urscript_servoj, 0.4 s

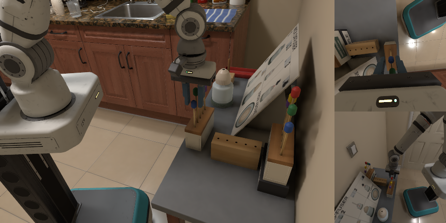R joints 3 26 119 1 35 -70, 513 -25 960, 1 1 -100, -91 40 0, 30. Torso joints 550. Base. Camera 494 -582 1342, -9 80 -59, 99 4 -9
servoj([0.0607, 0.4482, 2.0810, 0.0169, 0.6034, -1.2288])
rq_move(186)
set_torso([0.550])
set_base([0.000, 0.000, 0.0000])

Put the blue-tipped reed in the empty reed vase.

servoj([0.0231, 0.2894, 2.0834, 0.0127, 0.7592, -1.1867])
